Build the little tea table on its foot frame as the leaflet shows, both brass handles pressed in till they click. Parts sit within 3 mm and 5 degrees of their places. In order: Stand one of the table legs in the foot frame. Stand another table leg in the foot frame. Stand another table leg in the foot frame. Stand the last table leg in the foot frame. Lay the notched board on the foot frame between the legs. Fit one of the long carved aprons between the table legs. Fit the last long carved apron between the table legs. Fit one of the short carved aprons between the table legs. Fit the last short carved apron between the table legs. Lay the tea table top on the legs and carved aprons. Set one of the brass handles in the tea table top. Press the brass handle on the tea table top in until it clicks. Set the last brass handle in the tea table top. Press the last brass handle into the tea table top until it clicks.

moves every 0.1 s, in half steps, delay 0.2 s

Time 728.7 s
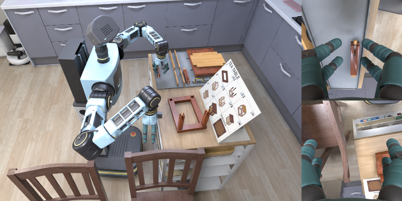C548 R499706393500600500506500600112t519434631i519566631m481566631r481434631e439681357 L516744543499599512401500489032t518524631i519476631m481476631r481524631e481698601

L486526555
L493518527
L497510511
hold
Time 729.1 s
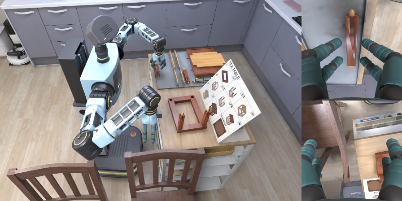C548 R499706393500600500506500600112t519434631i519566631m481566631r481434631e439680357 L512748558498599513401500489032t518524631i519476631m481476631r481524631e465696608

hold
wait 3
L499500498
hold
hold
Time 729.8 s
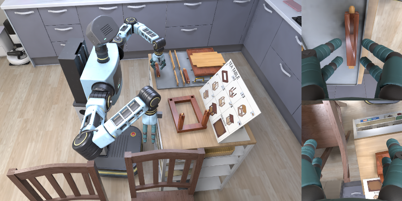C548 R499706393500600500506500600112t519434631i519566631m481566631r481434631e439680357 L512749558498599514401500489032t518524631i519476631m481476631r481524631e463696609

hold
L498510501
L497520503
L497534505
L498542507t500495500i500505500m500505500r500496500
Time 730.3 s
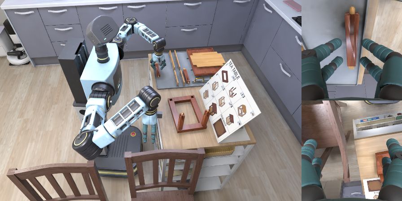C548 R499706393500600500506500600112t519434631i519566631m481566631r481434631e439680357 L512750558498599514401500489032t518524631i519476631m481476631r481524631e464696608

L498538507
L497530505t500495500i500505500m500505500r500496500
Lt500495500i500505500m500505500r500496500
Lt500495500i500505500m500505500r500496500
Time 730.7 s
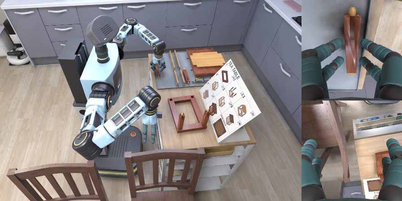C548 R499706393500600500506500600112t519434631i519566631m481566631r481434631e439680357 L512756559498599514401499489026t518521631i519479631m481479631r481521631e463697609

Lt501500500i500500499m500501500
Lt500494498i500509497m500509497r500493498
Lt500484493i500524489m500523489r500478490
Lt500476487i500536480m500535479r500466481
L500496500t500475487i500537478m500537478r500464479
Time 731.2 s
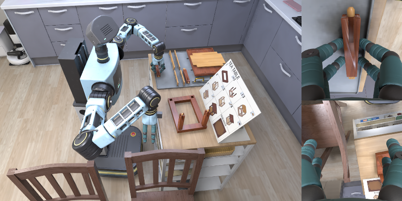C548 R499706393500600500506500600112t519434631i519566631m481566631r481434631e439680357 L512758559498599514401500489020t519517631i519481631m481482631r481518631e463697609

L499490498r500465479
L501478496498498501500i500537478m500536478
L502466491493494504500
L509456485485486512500
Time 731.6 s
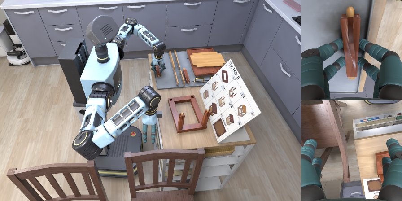C548 R499706393500600500506500600112t519434631i519566631m481566631r481434631e439680357 L512758559498599514401500489017t519516630i519482631m481483631r481517630e463697609

L519454478473474524500
L527458470462462535500
L534464464454450545500
L537468461452442552500e549506481
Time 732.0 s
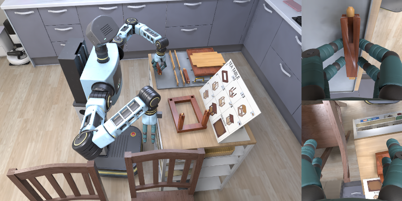C548 R499706393500600500506500600112t519434631i519566631m481566631r481434631e439680357 L514750556489599503403490480017t519516630i519482631m481483631r481517630e465696608

L539470461457436555500
L537472461468432558500
L535472462479430561500
L535472462491430567500
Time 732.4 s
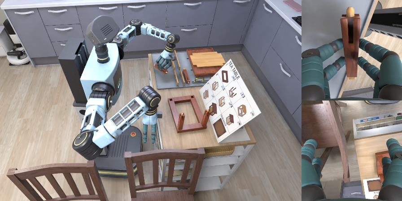C548 R499706393500600500506500600112t519434631i519566631m481566631r481434631e439681357 L520745549465589470422454457017t519516630i519482631m481483631r481517630e473698605

L533474462498430569500
L534476464504432571500
L534476464509434574500
L534476466514438575500
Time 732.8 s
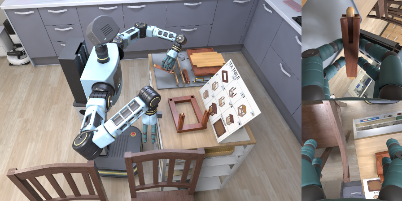C548 R499706393500600500506500600112t519434631i519566631m481566631r481434631e439681357 L526740542451569447468429437017t519516630i519482631m481483631r481517630e481700600

L534478466516440576500
L533480467518442578500e532504473
L533480467521444579500e530504473
L533482469523448581500e526500474
